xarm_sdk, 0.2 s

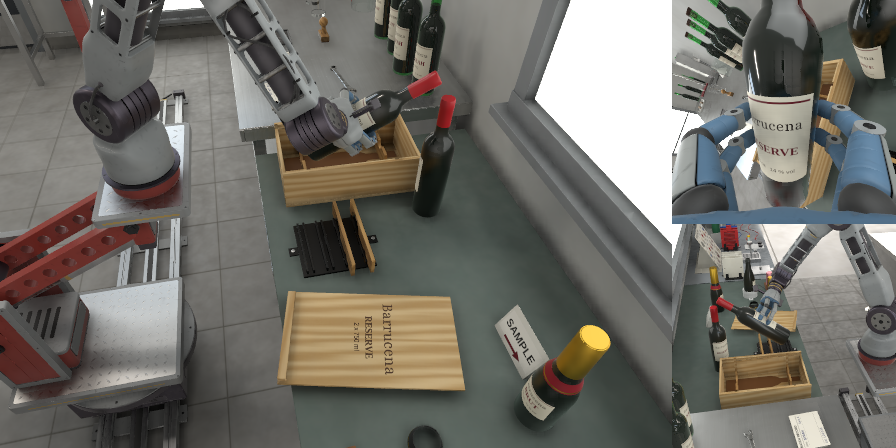R 756 -97 259, 48 72 -51, 31 -68 -67, 65, tips 18 -40 146, 18 41 146, -18 41 146, -18 -40 146. Base. Camera 537 -917 835, 14 67 -73, 98 -20 1
arm.set_servo_cartesian([755.5, -97.3, 259.3, -127.1, -33.1, -11.0])
arm.set_gripper_position(438)
arm.move_thumb(17.8, -39.8, 146.1)
arm.move_index(18.4, 41.1, 146.2)
arm.move_middle(-18.4, 41.1, 146.2)
arm.move_ring(-18.4, -39.8, 146.3)
base.move(0.0, 0.0, 0.0)

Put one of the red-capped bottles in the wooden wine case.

arm.set_servo_cartesian([724.4, -42.4, 261.1, -132.6, -21.6, -7.3])
arm.set_gripper_position(338)
arm.move_thumb(18.2, -1.9, 133.7)
arm.move_index(18.4, -13.7, 123.5)
arm.move_middle(-18.4, -13.4, 123.5)
arm.move_ring(-18.4, 13.1, 123.6)
base.move(0.0, 0.1, 0.0)
